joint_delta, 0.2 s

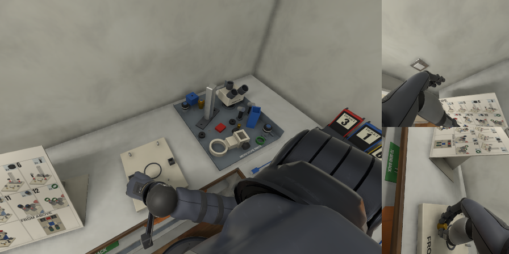R joints -6 14 -44 128 -20 -79 0, 374 -71 41, 26 -33 -91, 80 60 1, 9, tips 15 34 125, 24 56 125, 7 60 126, -10 43 56, -22 42 51. L joints 103 47 -70 104 75 -96 54, 550 200 443, 0 0 -100, -100 0 0, 96, tips 15 12 123, 21 -106 124, 4 -106 125, -13 -107 122, -28 -104 102. Torso joints 738. Base. Head -40 50. Camera 109 -49 645, 49 -41 -77, -64 -76 0

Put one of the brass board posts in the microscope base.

R500500500499500500500504t500498500i500503500m500503500r500500500l501499501 L500500500500500500500500 B500500500 E500499
